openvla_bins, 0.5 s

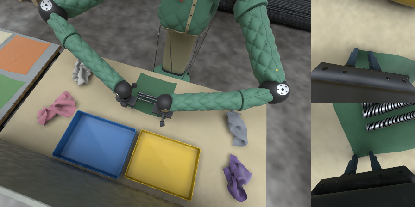R -169 13 896, -3 39 92, 94 31 -10, 35. L 37 78 876, -4 39 92, -95 -31 9, 31. Base. Camera 847, 4 -39 -92

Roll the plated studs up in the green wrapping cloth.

132 129 127 128 128 128 34 124 127 128 128 127 129 34 128 128 128
